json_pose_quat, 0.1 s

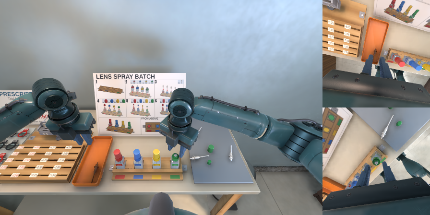R 400 -52 925, -1 0 -100, -59 -80 1, 35. L 412 260 962, 10 1 -99, 2 -100 0, 20. Base. Head 0 40. Camera 114 0 1361, 76 0 -64, 0 -100 0
{"right": {"position": [0.400, -0.052, 0.925], "rotation": [0.002, 0.950, -0.313, -0.004], "gripper": 0.035}, "left": {"position": [0.412, 0.260, 0.962], "rotation": [0.003, -0.999, -0.011, -0.053], "gripper": 0.020}, "base": [0.000, 0.000, 0.000], "head": [0.001, 0.700]}

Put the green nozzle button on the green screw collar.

{"right": {"position": [0.401, -0.064, 0.960], "rotation": [0.002, 0.962, -0.271, -0.004], "gripper": 0.027}, "head": [-0.001, 0.700]}
